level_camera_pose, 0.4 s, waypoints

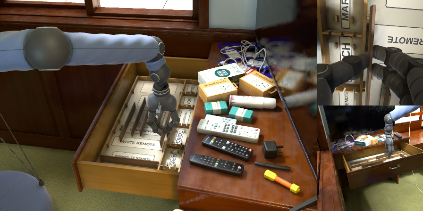R -49 1062 1238, 0 100 0, -98 0 21, 0, tips 0 -11 175, 15 9 177, -15 9 177. Base. Camera 1823, -4 61 79, 100 7 0
R488766559500600500402500521000t500500500i500500500m500500500 B500500500

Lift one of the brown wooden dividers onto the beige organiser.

R497765556492600502402492520000t500535476i500472484m500470483 B499500500
